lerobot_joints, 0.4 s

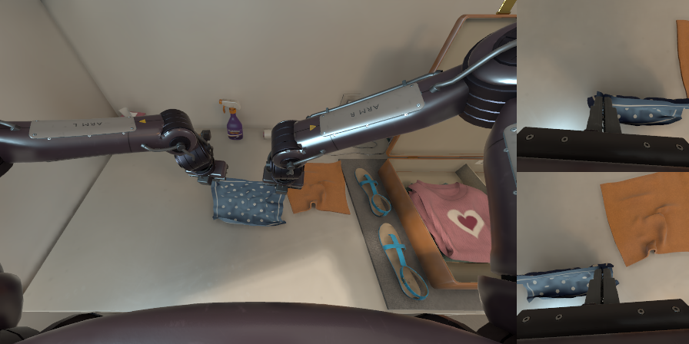R joints 112 16 -127 108 -57 -10 8, 494 -73 191, 35 -5 -94, -15 -99 0, 1. L joints 98 41 -111 107 -61 -17 145, 525 145 190, 35 -6 -94, -14 -99 1, 2. Torso joints 801. Base. Head 0 52. Camera 132 1 725, 62 0 -79, 0 -100 0
{"right_j1.pos": 112.1, "right_j2.pos": 15.8, "right_j3.pos": -127.3, "right_j4.pos": 108.4, "right_j5.pos": -57.1, "right_j6.pos": -9.7, "right_j7.pos": 7.5, "right_grip.pos": 1, "left_j1.pos": 97.6, "left_j2.pos": 41.2, "left_j3.pos": -111.3, "left_j4.pos": 107.4, "left_j5.pos": -60.9, "left_j6.pos": -16.6, "left_j7.pos": 145.4, "left_grip.pos": 1, "t1.pos": 800.7, "forward.pos": 0.0, "left.pos": 0.0, "turn_left.pos": 0.0, "pan.pos": 0.1, "tilt.pos": 51.7}

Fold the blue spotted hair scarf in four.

{"right_j1.pos": 106.4, "right_j2.pos": 16.5, "right_j3.pos": -126.5, "right_j4.pos": 102.4, "right_j5.pos": -56.4, "right_j6.pos": -13.6, "right_j7.pos": 1.7, "right_grip.pos": 0, "left_j1.pos": 94.5, "left_j2.pos": 38.3, "left_j3.pos": -112.4, "left_j4.pos": 101.1, "left_j5.pos": -56.3, "left_j6.pos": -18.0, "left_j7.pos": 141.5, "left_grip.pos": 0, "t1.pos": 800.9, "forward.pos": 0.0, "left.pos": 0.0, "turn_left.pos": 0.0, "pan.pos": 0.2, "tilt.pos": 51.7}
